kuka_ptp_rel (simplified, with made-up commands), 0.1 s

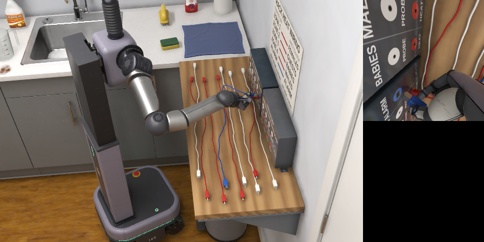R joints 137 110 39 111 95 40 -27, 490 -359 107, 91 41 0, 0 1 -100, 5, tips 13 28 104, 13 52 105, 6 38 53, -9 36 47. Torso joints 846. Base. Camera -377 -1566 1328, 30 67 -68, 89 -45 -5

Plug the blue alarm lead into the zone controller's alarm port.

PTP_REL {A1 0.71, A2 0.08, A3 -0.59, A4 -0.90, A5 1.85, A6 0.23, A7 -3.69}
GRIP(0.0)
